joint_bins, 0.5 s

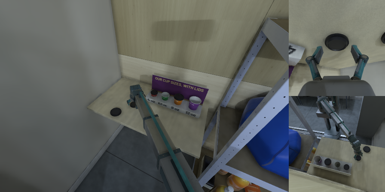R joints -45 87 184 184 0 -64 0, 700 647 26, 28 28 -92, -71 71 0, 82. Torso joints 604. Camera 31 208 783, 68 34 -65, 45 -89 0

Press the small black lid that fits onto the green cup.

128 128 128 128 128 128 128 125 128
